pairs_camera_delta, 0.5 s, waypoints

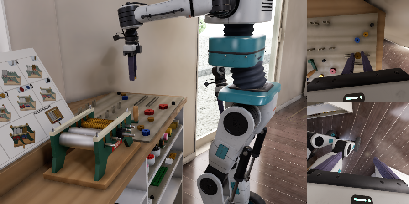R 423 71 1628, 18 98 0, 52 -10 85, 128. L -102 -125 1423, 1 95 30, 23 -30 93, 26. Base. Camera 1175, -2 -95 -30

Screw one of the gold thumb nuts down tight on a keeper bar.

R: position x=+0 y=+0 z=+0 rotation rx=+0.1 ry=+0.0 rz=+0.0 | L: position x=-48 y=+11 z=-172 rotation rx=-0.5 ry=-31.5 rz=-10.4 grip=-25 | base forward=+0 left=+0 turn_left=+0.0
